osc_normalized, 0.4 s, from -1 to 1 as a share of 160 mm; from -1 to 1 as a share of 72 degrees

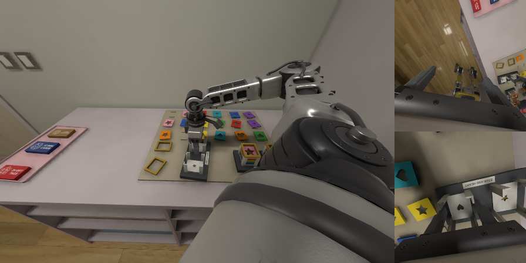R 346 -369 904, -4 -3 -100, -52 85 0, 65. L 481 206 1340, 0 0 -100, 0 -100 0, 110. Base. Head -50 40. Camera 95 -65 1315, 49 -59 -64, -77 -64 0

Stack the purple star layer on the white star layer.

[-0.054, -0.171, 0.389, 0.002, -0.005, 0.030, -0.38, 0.000, 0.000, 0.000, 0.000, 0.000, 0.000, -1.00, 0.000, 0.000, 0.000, 0.000, 0.000]
